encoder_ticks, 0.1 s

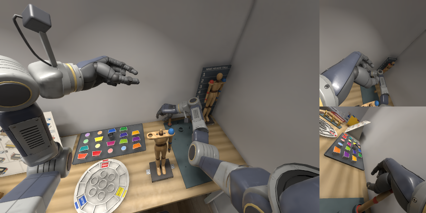R joints 6 48 19 37 49 -84 -97, 631 -138 891, 20 40 -90, 30 85 44, 15, tips 15 26 125, 15 68 125, 7 43 74, -10 41 66, -22 39 59. L joints 12 65 -19 116 56 -95 84, 431 -10 1323, 0 -91 -42, -100 0 -1, 20, tips 15 -22 124, 15 -71 126, 7 -43 74, -10 -40 66, -21 -39 60. Torso joints 632. Base. Camera 106 -15 1499, 71 -16 -68, -21 -98 0
2118,2593,2269,2474,2611,1097,949,15,15,26,125,15,68,125,7,43,74,-10,41,66,-22,39,59,2187,2787,1828,3373,2689,964,3007,20,15,-22,124,15,-71,126,7,-43,74,-10,-40,66,-21,-39,60,632,0,0,2048

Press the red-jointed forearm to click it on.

2137,2603,2281,2373,2622,1116,889,15,16,26,124,15,67,125,6,43,73,-10,41,66,-21,39,59,2185,2790,1826,3360,2687,969,3003,20,15,-22,124,15,-71,125,7,-43,74,-10,-40,65,-21,-39,60,630,0,0,2048
